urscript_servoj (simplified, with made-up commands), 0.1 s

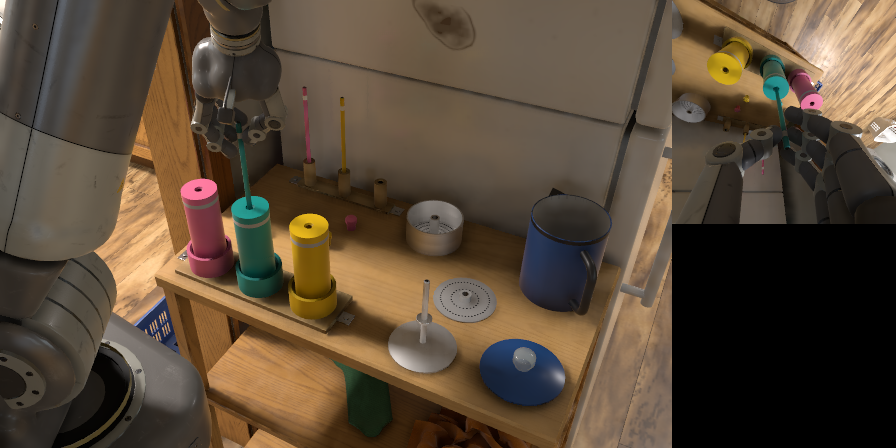R joints 54 23 80 125 -30 40 -94, 502 193 311, 20 29 -94, -52 84 15, 4, tips 0 -14 176, 30 9 177, 0 13 179, -30 6 178. Torso joints 852. Base. Camera -95 -447 823, 61 48 -62, 60 -80 -3
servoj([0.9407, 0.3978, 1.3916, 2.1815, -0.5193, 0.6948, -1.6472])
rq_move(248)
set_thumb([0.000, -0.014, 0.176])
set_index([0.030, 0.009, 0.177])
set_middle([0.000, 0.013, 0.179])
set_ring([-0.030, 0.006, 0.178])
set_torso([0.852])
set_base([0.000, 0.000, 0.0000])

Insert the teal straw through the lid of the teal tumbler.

servoj([0.7950, 0.4345, 1.2251, 2.2282, -0.5720, 0.5627, -1.5526])
rq_move(255)
set_thumb([0.000, -0.012, 0.174])
set_middle([0.000, 0.009, 0.177])
set_ring([-0.030, 0.007, 0.178])
set_base([0.000, 0.000, -0.0001])
